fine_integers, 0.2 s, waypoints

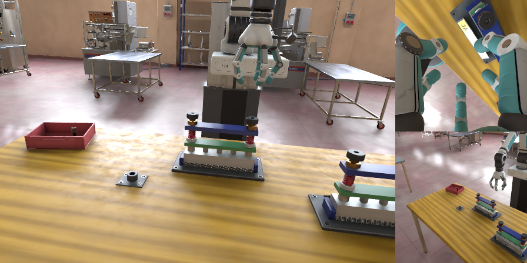R 535 25 272, 0 -1 -100, -5 -100 1, 70, tips 0 -43 146, 41 -14 146, 25 35 147, -25 35 147, -41 -13 146. Camera 1343 -81 411, -93 -6 -37, -8 100 4
53499,2548,27202,31350,-844,-27,6999,0,-4315,14649,4054,-1372,14615,2515,3473,14663,-2530,3472,14686,-4072,-1259,14623

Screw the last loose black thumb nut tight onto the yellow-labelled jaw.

done
